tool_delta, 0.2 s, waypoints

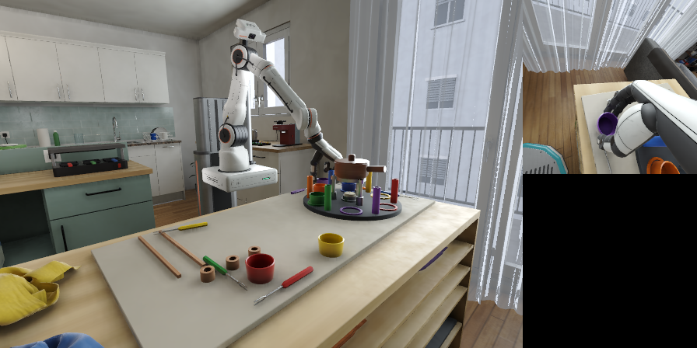R 272 269 1159, -17 97 17, 98 17 -1, 49, tips 22 31 176, 34 100 178, 9 102 178, -14 57 86, -29 57 77. Base. Camera 315, -1 20 98, 100 3 0

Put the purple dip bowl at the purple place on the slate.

R500500499500500500485t500511498i499495499m500493499r499501496l500501497 B500500500
